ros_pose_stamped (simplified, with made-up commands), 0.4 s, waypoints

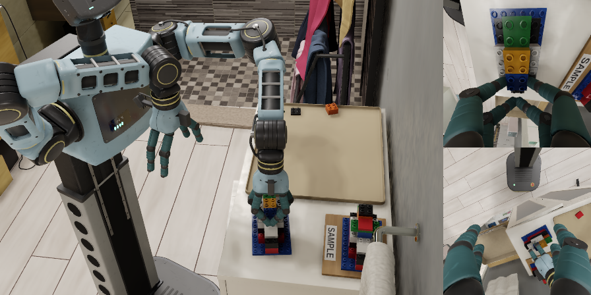R 337 -85 285, 0 0 -100, 0 100 0, 112, tips 19 -66 131, 19 66 131, -19 66 131, -19 -66 131. L 525 0 87, 9 -21 -97, 86 51 -3, 24, tips 19 20 129, 19 -21 130, -19 -6 129, -19 3 129. Base. Camera 984 -759 1062, -47 61 -64, 83 55 -8
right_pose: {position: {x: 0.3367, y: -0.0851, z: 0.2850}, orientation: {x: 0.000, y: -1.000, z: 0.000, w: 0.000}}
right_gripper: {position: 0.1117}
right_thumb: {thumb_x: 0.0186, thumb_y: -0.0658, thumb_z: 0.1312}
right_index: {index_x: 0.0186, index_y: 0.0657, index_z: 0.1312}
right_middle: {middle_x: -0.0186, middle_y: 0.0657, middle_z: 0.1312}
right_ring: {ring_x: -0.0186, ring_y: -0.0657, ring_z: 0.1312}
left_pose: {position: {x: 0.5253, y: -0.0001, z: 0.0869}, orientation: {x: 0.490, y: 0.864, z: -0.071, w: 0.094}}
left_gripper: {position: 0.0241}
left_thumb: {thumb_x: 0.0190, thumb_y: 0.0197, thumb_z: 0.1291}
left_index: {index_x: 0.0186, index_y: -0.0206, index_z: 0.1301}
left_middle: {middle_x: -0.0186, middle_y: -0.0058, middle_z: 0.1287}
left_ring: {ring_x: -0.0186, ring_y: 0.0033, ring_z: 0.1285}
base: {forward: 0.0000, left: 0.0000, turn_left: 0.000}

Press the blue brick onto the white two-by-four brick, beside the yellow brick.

right_pose: {position: {x: 0.3380, y: -0.0850, z: 0.2848}, orientation: {x: 0.000, y: -1.000, z: 0.000, w: 0.001}}
left_pose: {position: {x: 0.5261, y: -0.0011, z: 0.0763}, orientation: {x: 0.490, y: 0.864, z: -0.072, w: 0.094}}
left_gripper: {position: 0.0095}
left_thumb: {thumb_x: 0.0190, thumb_y: -0.0102, thumb_z: 0.1141}
left_index: {index_x: 0.0186, index_y: 0.0235, index_z: 0.1000}
left_middle: {middle_x: -0.0186, middle_y: 0.0320, middle_z: 0.0957}
left_ring: {ring_x: -0.0186, ring_y: -0.0335, ring_z: 0.0949}
